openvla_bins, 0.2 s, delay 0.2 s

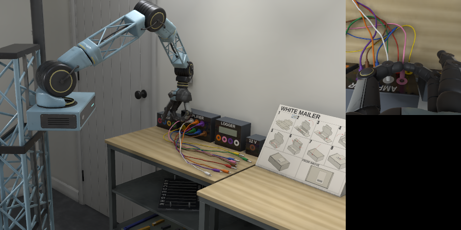R 37 30 2418, -8 99 10, -71 -13 69, 0, tips 0 -12 158, 30 94 177, 0 9 161, -30 94 176. Base. Camera 757, 1 -97 -26

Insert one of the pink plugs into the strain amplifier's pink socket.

128 128 128 128 128 128 0 128 130 127 128 128 128 128 126 126 128 128 128 128 128 128
